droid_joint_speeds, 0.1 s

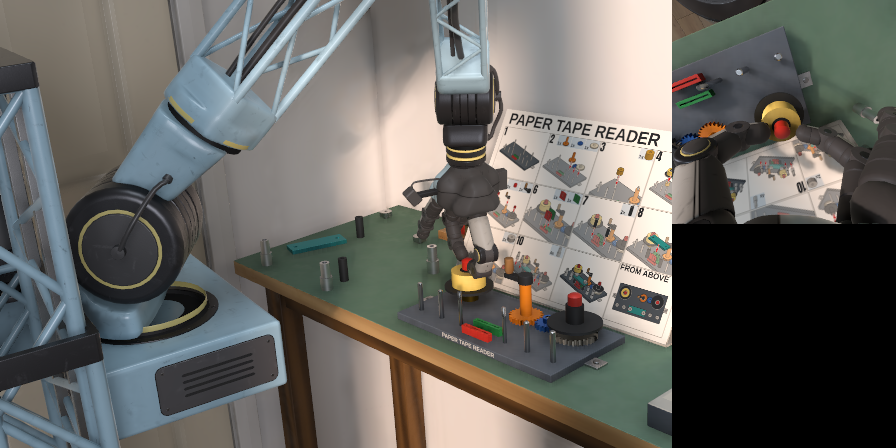R joints 31 41 53 121 -46 37 -25, 610 134 70, 4 11 -99, 23 97 12, 31, tips 0 -29 157, 30 120 160, 0 25 161, -30 122 159. Torso joints 459. Base. Camera -196 -1006 621, 43 85 -32, 87 -48 -9

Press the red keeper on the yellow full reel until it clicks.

[0.00, 0.02, 0.05, -0.06, 0.05, 0.16, -0.11, 0.80, 0.000, 0.000, 0.000, 0.000, 0.010, -0.007, 0.000, 0.000, 0.000, 0.000, 0.000, 0.000, 0.000, 0.000, 0.000, 0.00]
